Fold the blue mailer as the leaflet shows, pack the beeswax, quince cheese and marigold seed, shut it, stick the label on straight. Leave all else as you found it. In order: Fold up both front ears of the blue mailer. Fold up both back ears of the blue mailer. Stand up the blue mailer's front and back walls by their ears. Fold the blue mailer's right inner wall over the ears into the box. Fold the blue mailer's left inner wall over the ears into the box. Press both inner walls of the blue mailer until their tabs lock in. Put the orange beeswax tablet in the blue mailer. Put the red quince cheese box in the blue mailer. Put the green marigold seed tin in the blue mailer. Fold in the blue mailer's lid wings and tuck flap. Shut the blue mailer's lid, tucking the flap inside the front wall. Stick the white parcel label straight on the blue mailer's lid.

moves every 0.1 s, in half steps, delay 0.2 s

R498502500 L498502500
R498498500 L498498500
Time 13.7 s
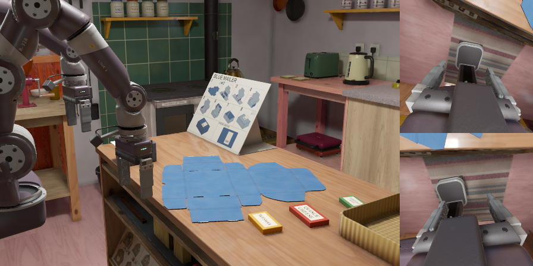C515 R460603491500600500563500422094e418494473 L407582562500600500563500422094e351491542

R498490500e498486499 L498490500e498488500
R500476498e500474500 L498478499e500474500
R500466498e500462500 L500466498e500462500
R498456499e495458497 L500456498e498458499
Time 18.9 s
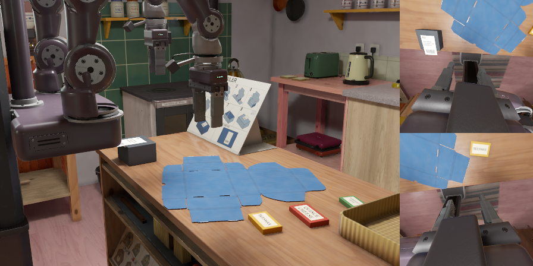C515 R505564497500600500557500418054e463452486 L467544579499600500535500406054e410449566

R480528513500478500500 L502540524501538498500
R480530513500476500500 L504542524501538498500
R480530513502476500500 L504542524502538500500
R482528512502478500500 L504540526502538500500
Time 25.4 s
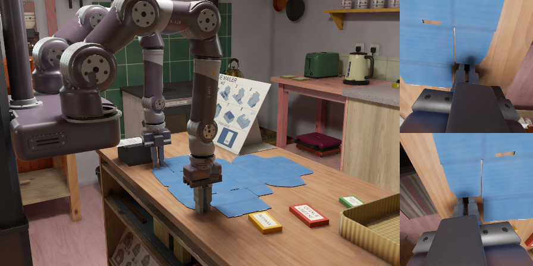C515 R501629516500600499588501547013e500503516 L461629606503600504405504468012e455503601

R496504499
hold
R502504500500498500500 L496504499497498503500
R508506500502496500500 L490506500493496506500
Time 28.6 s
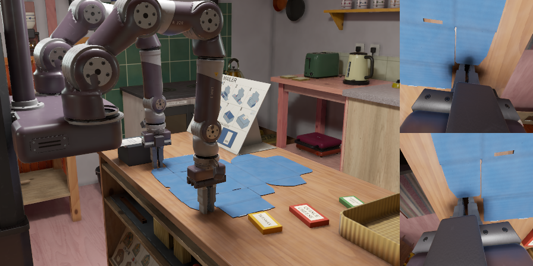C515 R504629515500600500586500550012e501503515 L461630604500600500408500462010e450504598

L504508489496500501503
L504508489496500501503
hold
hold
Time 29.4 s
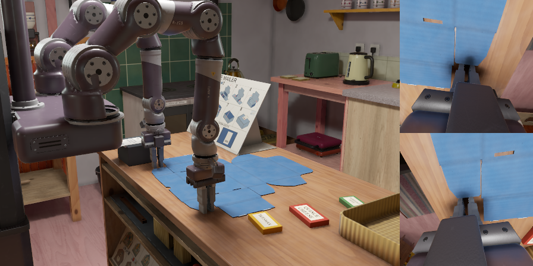C515 R504629515504600498586498550012e500503517 L461629604503600502408504461013e450504598

R495502512517508477500 L504500489518490481500
R494502510519514483500 L504500489508486480500
R494498510514516490500 L504496491498484484500
R495494512512516499500 L504492489493484489500
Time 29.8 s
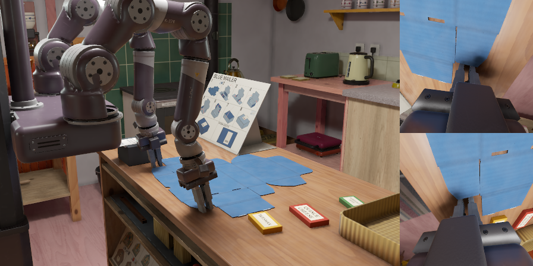C515 R504628515525597500586478547012e494504519 L460628604515597518411521459013e448504592

R495486514514510505500 L505484488492490492500
R495482515514504507500 L505482486490496492500
R495488514 L505490488
R497498513507498503500
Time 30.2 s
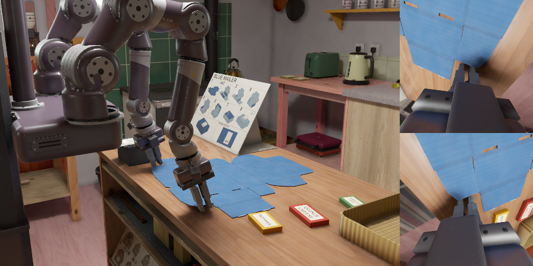C515 R503626515528596504589472535012e493503518 L460626604520596519418527450013e446502591

hold
R498506511
R496504511505500503500 L504504491496500499500
R495494515508500508500 L505494486492500502500
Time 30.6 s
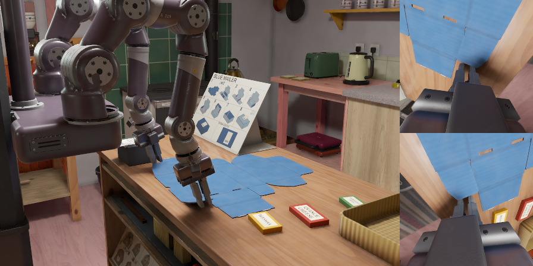C515 R503624516527596507590472534012e493500516 L461624603522596517419528449013e444500591

R493484522510498514500 L508484482488502503500
R488478529504494518500 L512478474486506510500
R486476536494492520500 L517478469485508516500
R485482541487490524500 L521484466485510522500
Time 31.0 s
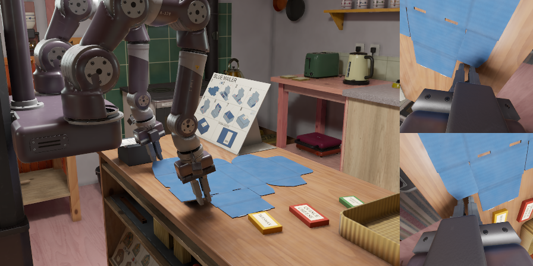C515 R502621517522597510591476534012e493497514 L461621602520597514418525448013e444497591

R484488545486488526500 L524490463486512526500
R483490549490490519500 L527490457489510521500
R477492549495494512500 L529492448495508512500
R471502552497498505500 L525504443497504505500
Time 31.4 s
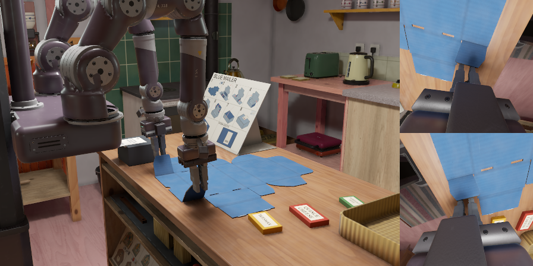C515 R499616524505600503591494542012e490490518 L465616596505600503412506453013e446492587

R469516553 L522518443
R474528547 L521530452
R479536540 L519536459
R485538530 L513538470
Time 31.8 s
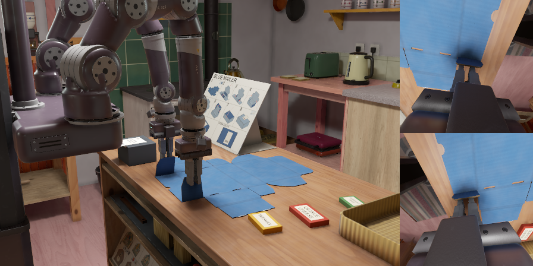C515 R494617535500600500590500544012e485491526 L471617585499600501410499456013e452493579

R489534521 L509536477
R493532514 L505532485
R494528510 L504528489
R495518503 L501518494
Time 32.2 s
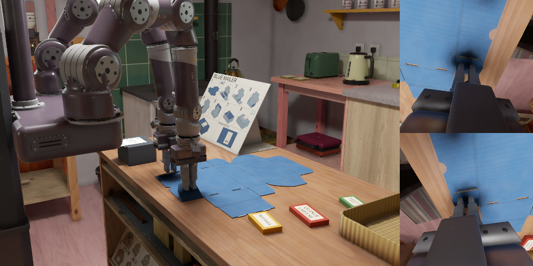C515 R491624542500600500590501544012e483499533 L474624578499600500410499456013e456500574

hold
hold
hold
hold
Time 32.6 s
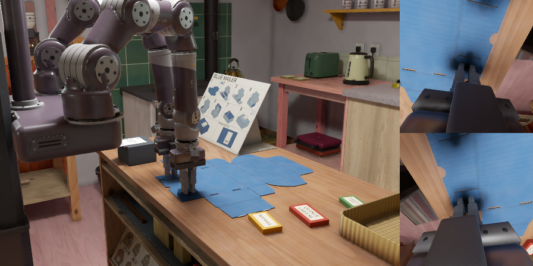C515 R491627543500600500590500544012e483501534 L474627577499600501410500456013e457503574

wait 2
R498502500 L500502498
R500468498e485468481 L498468500
R503428495 L499428504
R508408492 L499406513
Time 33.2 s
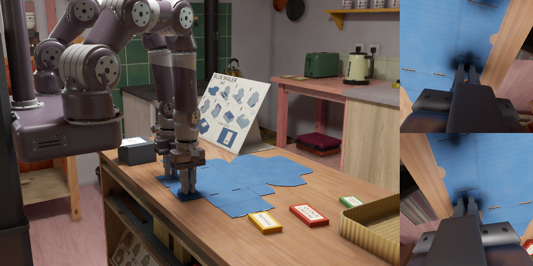C515 R491627543500600500590500544012e483501534 L474627577499600500410499456013e457503574

R522412489 L504412524
R551446482 L518446551
R581480479 L531482577
R595500477 L538500590
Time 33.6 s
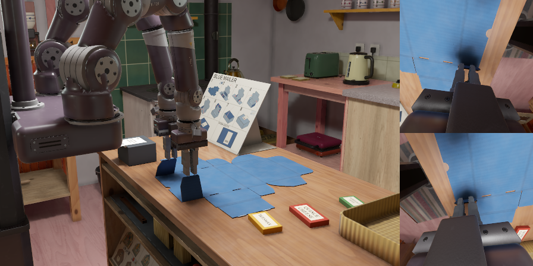C515 R493610542500600501590500544012e480486526 L475610580500600500410500456013e450488575

R596508479 L542506589
R593516484500498498500 L544514582502502500500
R590524489500496498500 L545524576502504500500
R589530493500496498500 L548530573502504500500
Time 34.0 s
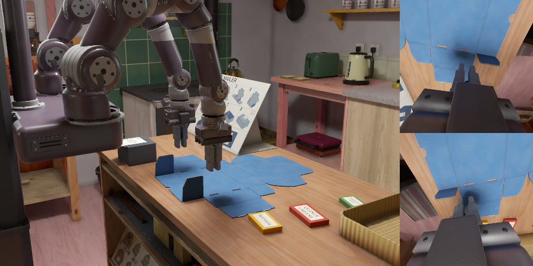C515 R512608538499600500590501544012e489487520 L483608597499600499410499456013e451490585

R590534497500496498500 L552534574502504500500
R592534499500496498500 L554534573501504498500
R590534499500494498500 L554534571501504498500
R588536498 L554534571502504500500
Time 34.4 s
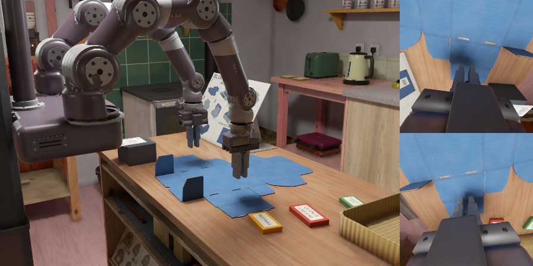C515 R531614537499600500589501546012e500498517 L494614613499600500409499459013e456502594

R582534497500496498500 L548534565502504500500
R550520496 L528522541
R518508498
hold
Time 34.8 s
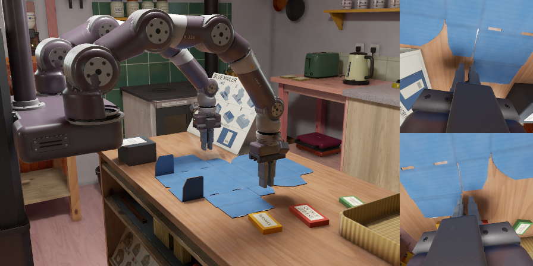C515 R550621537499600500587501549012e508513516 L506621628498600499408498462013e460519601

hold
R500500498
hold
L499502502
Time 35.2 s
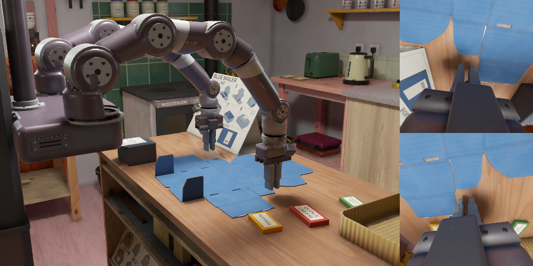C515 R552622537499600500587501550012e509515515 L507622630499600500408499462013e460522602

R498500500 L497502503
hold
hold
hold
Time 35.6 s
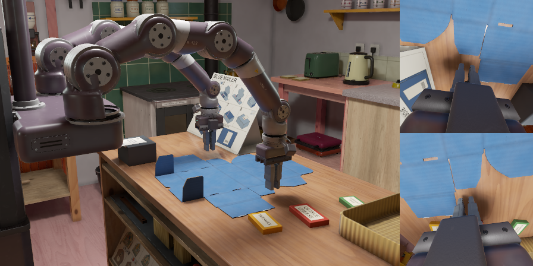C515 R552622537500600500587501550012e509515515 L507622630499600500408499462013e460522602

R503524497 L502522500500500498500
R509542496502498500500 L504542501500502498500
R507538496 L502538501
R502524500500500498500 L500524500
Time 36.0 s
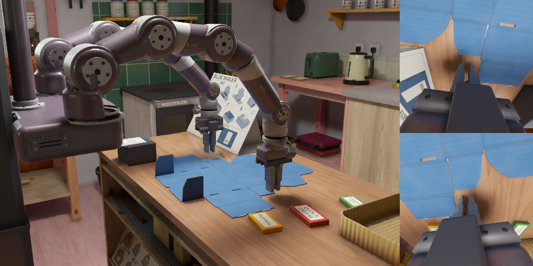C515 R553625537499600500587501550012e509516516 L507625630500600500407500462013e460524602

R498516500 L498516499
R494514501 L499514496
R492508508 L504508489
R490508517 L508508480
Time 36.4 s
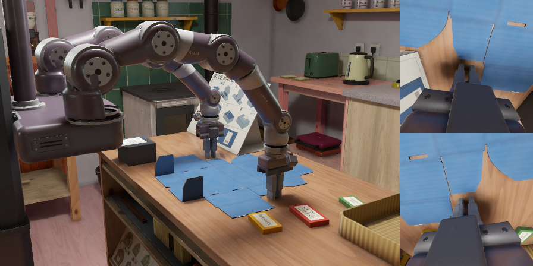C515 R554629537500600500586500550012e510522516 L508630630500600500407500463013e461530602

R488510517 L508510480
R489508515 L506510482
R489510515 L504510483
R491510514 L504510483
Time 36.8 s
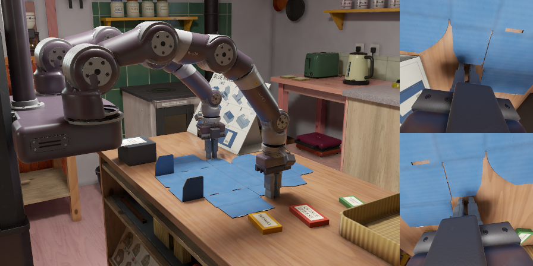C515 R553629539500600499586500551012e510523517 L509630628500600500407500463013e462530601

hold
hold
R493506512502500489500 L503506487506500492500
R494504510501500477500 L503504487518500488500
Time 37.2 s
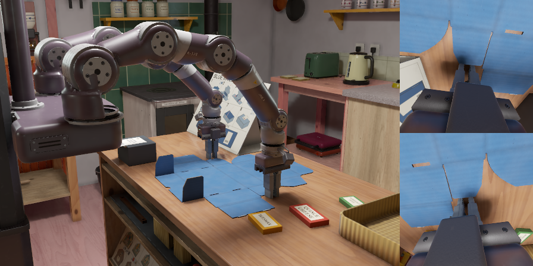C515 R552629539501600498586500550012e509523518 L509630628499600502407500463013e462530600

R494502510506500472500 L504502489518500481500
R494500510510500473500 L504500489513500476500
R495500512517508477500 L504500489509492475500
R495500512523514484500 L503498487505486476500
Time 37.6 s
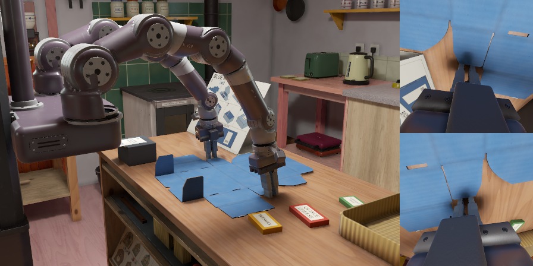C515 R552629539518598498586485549012e506518520 L509629628509598515408514462013e462524597

R492496510519516493500 L503494487500484482500
R492490510512516499500 L501490485493484489500
R491482513511510502500 L503484485490490492500
R489478515511504504500 L504480483488496495500
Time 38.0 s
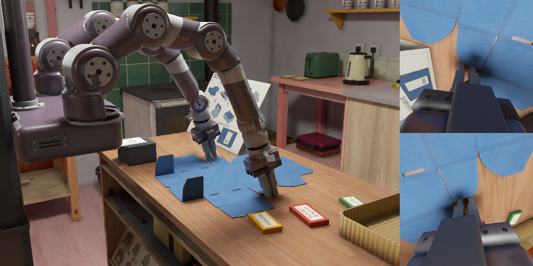C515 R552628539528596505588472538012e503515518 L509628628520596521416528454013e459519596

R490476517513500509500 L506478480487498497500
R488478519510498514500 L507478478484500502500
R486478526502496518500 L510478473484504510500
R483478531494492520500 L513478466486508518500
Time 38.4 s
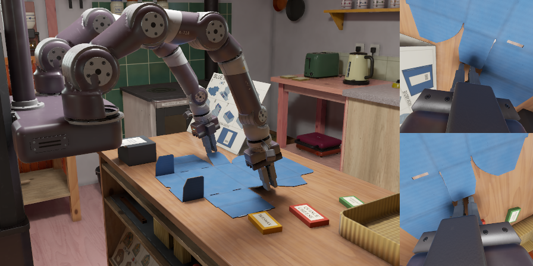C515 R551622540524597510591474534012e504509517 L510622626522596515418527449013e458514597

R478480536487488524500 L514482462485512524500
R476486537486488526500 L513486460486514526500
R473488543489490521500 L518488453488510519500
R470492548495494512500 L520492446493506512500
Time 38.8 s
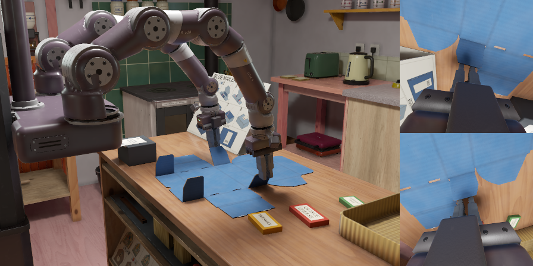C515 R548616546508600504591491541012e505507520 L512617620508600504412509453013e461513596

R469504551497498505500 L522504443
R469518551 L522516445
R474528545 L521530450
R479534540 L519536459
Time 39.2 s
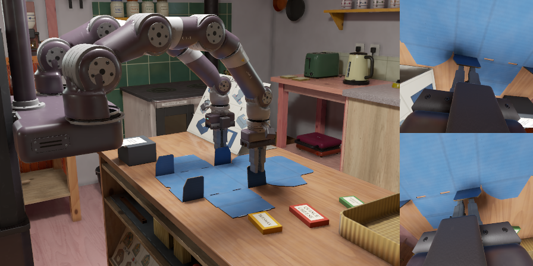C515 R543616557500600499590500544012e502510526 L517616609500600500410500456013e465516591

R484538528 L513538470
R488536519 L509534479
R493532512 L505532485
R494528508 L502528489
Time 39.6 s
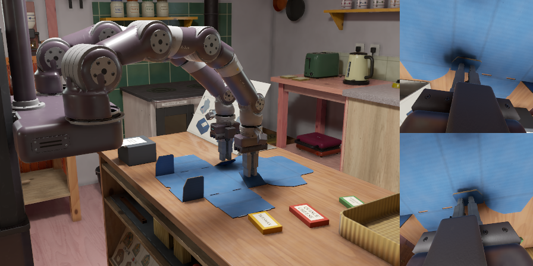C515 R539623565500600499590500544012e500518532 L521623602500600500410500456013e468523586

R495516503 L501518494
R496506501
hold
R498506500
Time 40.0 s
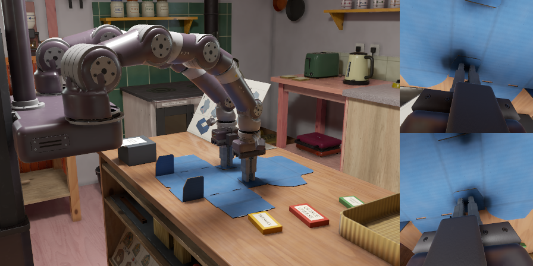C515 R538627566500600500590500544012e500523533 L522627600500600500410500456013e469528584

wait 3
R498500500 L500498498
R500466498 L498466500
R501426494 L493426504
R494404483 L483404506
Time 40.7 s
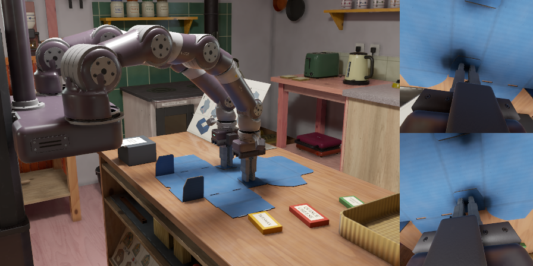C515 R538626566500600499590500544012e500523533 L522627600500600500410500456013e469528584

R488410476 L475410506
R491446481 L481444505
R498482492
hold
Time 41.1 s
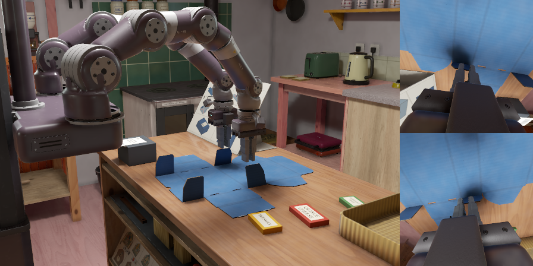C515 R537608563501600500590499544012e498506530 L519608601501600500410501456013e466511585

hold
hold
hold
R495500497 L495498497
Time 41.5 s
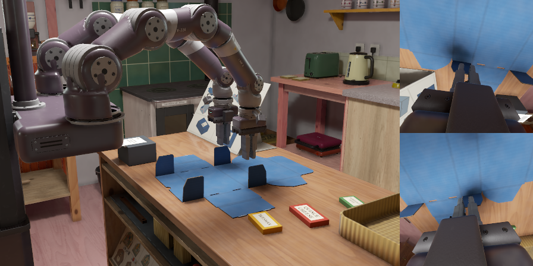C515 R538607563500600500590500544012e497504529 L519608602500600500410500456013e465509585

R493500497 L495498497
hold
L498500499
R498500499
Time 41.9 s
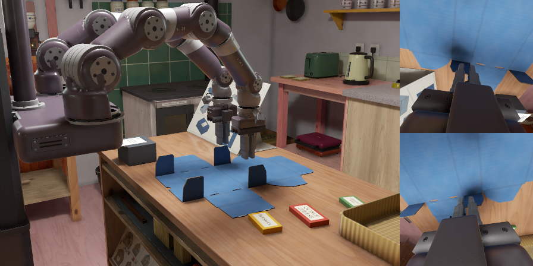C515 R537607563500600500590500544012e497503529 L518607601500600500410500456013e465508585

hold
R491504498500500500540 L486500495500500500487
R467516498500500500540 L453500482499500502500
R442526497502500500540 L417500470499500504500
R428530499502500500518 L399500464499500504500
R428532499 L397500463499500504500
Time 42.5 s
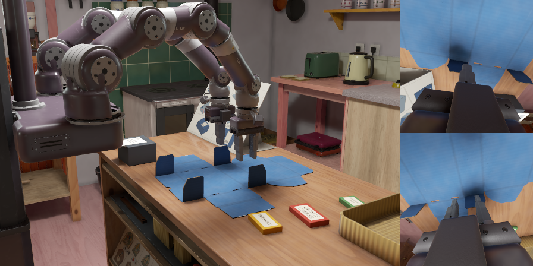C515 R534608562500600500590500544052e496503530 L514607600500600499410500456000e463505584

R430534498 L399500462497500507500
R436536499 L399500464497500507500
R447544502 L399502464497500507500
R459548508 L397502463497500507500
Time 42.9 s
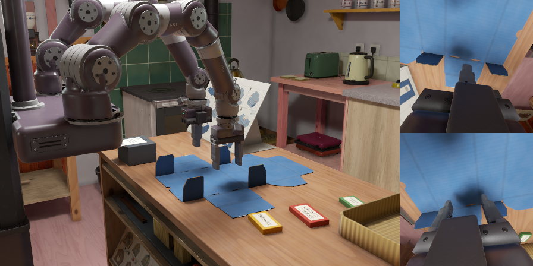C515 R519615562500600500590499544070e491502533 L493607592497600499410497456000e456493581

R471548507 L397500463499500506500
R482540504 L401504464499500506500
R492530502 L414524467499500506500
R498520500 L432548473
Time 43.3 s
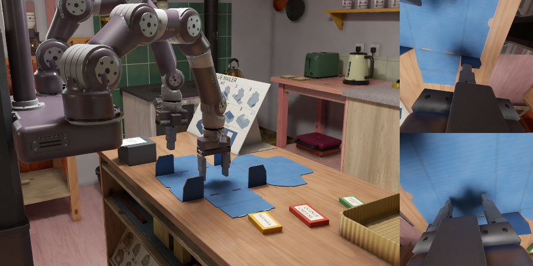C515 R510625564500600500590500544070e488507537 L472606585494600498410493456000e449486578

R500516500 L455568482
R500516498 L479572491499500502500
R500520498 L502550501
R500524498 L519518510
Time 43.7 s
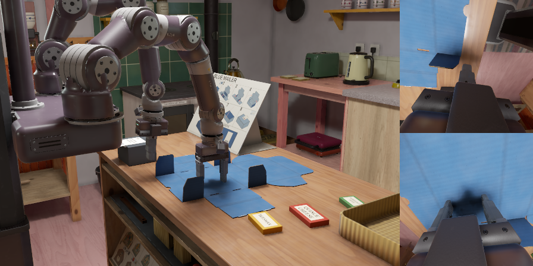C515 R509629564500600500590500544070e488511538 L457615579491600498411491456000e449490577

L523494511
L520482508500500498500
L518476508
L520472508501500498500
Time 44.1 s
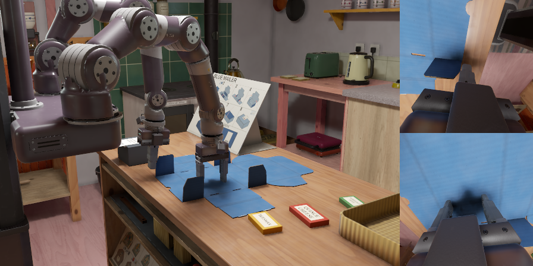C515 R509629564500600500590500544070e488511538 L459621580490599497411490456000e452496579

L530468513
L541468517501500496500
L550472521
L555480524501500496500
